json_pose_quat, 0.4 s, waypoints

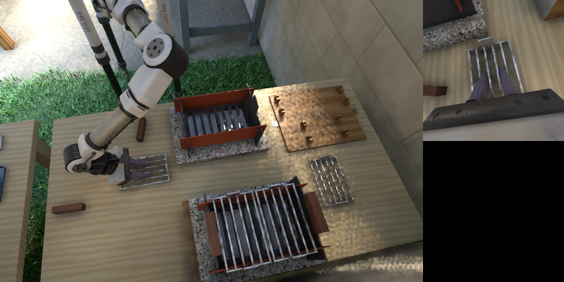R 725 -1 6, 0 63 -78, 100 1 1, 29. Base. Camera 1037 148 824, -42 11 -90, 19 98 3
{"arm": {"position": [0.725, -0.001, 0.006], "rotation": [0.236, -0.663, -0.670, -0.238], "gripper": 0.029}, "base": [0.000, 0.000, 0.000]}

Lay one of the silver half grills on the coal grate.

{"arm": {"rotation": [0.235, -0.664, -0.669, -0.238], "gripper": 0.000}}
